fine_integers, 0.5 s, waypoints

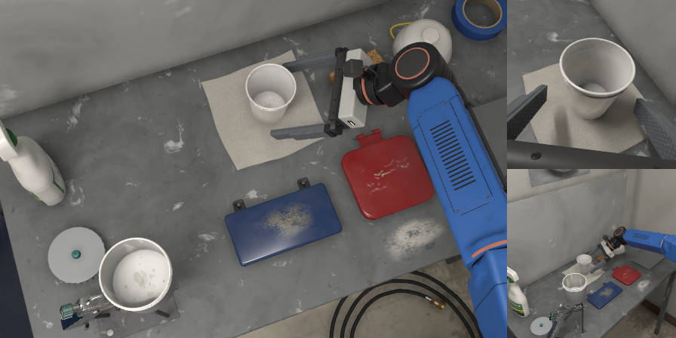R 962 -9 57, 38 67 -64, 87 -49 0, 128. Camera 550 236 1094, 28 -13 -95, -34 -94 3
96211,-881,5692,-21697,-12635,-10187,12800

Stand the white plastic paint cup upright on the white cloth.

93097,-6593,13021,-21701,-12648,-10147,12800
